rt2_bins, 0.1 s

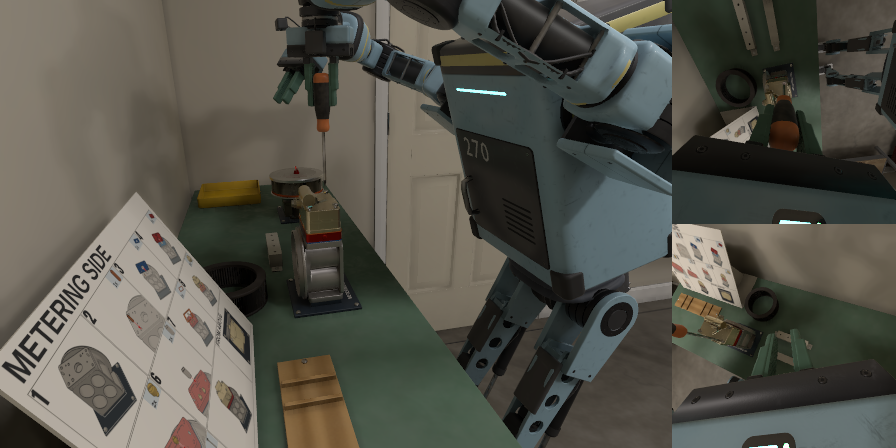R 466 -282 1213, 54 35 -76, 54 -84 0, 20. L 413 -69 1220, 0 0 -100, -92 40 0, 29. Base. Camera 556 735 1276, -19 -92 -35, -98 21 -3

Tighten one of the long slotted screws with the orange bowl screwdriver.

0 128 128 128 128 128 128 210 128 128 128 127 128 173 229 128 128 128
